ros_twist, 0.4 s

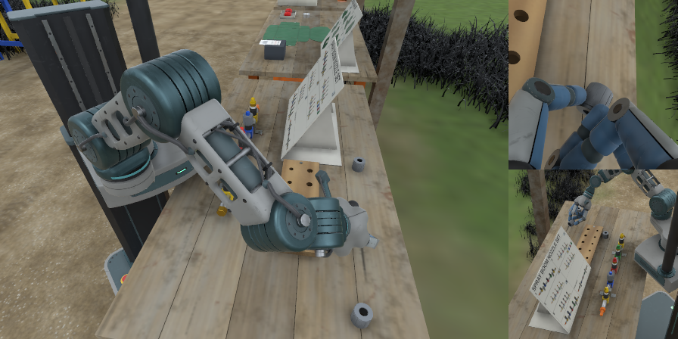R 579 305 66, -14 69 -71, 98 19 -1, 29, tips 0 -24 157, -23 0 98, 0 24 159, 12 0 135. Base. Camera 776 -108 588, -61 46 -65, 61 79 -2

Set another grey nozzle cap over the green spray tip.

twist: {linear: {x: 0.000, y: 0.000, z: 0.007}, angular: {x: 0.00, y: 0.00, z: 0.00}}
gripper: {position: 0.014}
thumb: {thumb_x: 0.000, thumb_y: 0.000, thumb_z: 0.000}
index: {index_x: 0.000, index_y: 0.000, index_z: 0.000}
middle: {middle_x: 0.000, middle_y: 0.000, middle_z: 0.000}
ring: {ring_x: 0.000, ring_y: 0.000, ring_z: 0.000}
cmd_vel: {linear: {x: 0.000, y: 0.000}, angular: {z: 0.000}}
